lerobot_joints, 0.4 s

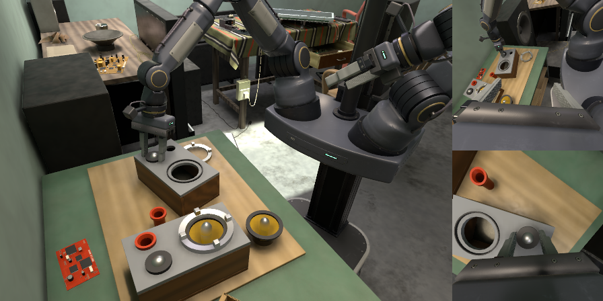R joints -2 41 -20 85 1 40 146, 570 -294 111, 22 8 -97, 34 -94 0, 47. L joints -35 -21 -17 129 22 52 84, 282 80 355, 21 -74 -64, -94 4 -34, 110. Torso joints 525. Camera 941 329 632, -60 -55 -59, -68 73 1
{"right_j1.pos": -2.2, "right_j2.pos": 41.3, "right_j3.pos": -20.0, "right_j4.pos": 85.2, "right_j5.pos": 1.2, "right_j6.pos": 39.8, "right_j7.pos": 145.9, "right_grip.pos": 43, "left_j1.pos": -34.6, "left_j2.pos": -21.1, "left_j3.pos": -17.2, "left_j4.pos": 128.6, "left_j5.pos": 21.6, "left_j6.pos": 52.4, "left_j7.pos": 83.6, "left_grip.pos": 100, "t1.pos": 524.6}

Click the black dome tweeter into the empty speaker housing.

{"right_j1.pos": -3.0, "right_j2.pos": 40.6, "right_j3.pos": -20.7, "right_j4.pos": 85.6, "right_j5.pos": 1.0, "right_j6.pos": 40.4, "right_j7.pos": 146.2, "right_grip.pos": 34, "left_j1.pos": -34.6, "left_j2.pos": -21.1, "left_j3.pos": -17.0, "left_j4.pos": 128.3, "left_j5.pos": 21.5, "left_j6.pos": 52.7, "left_j7.pos": 84.0, "left_grip.pos": 100, "t1.pos": 523.4}
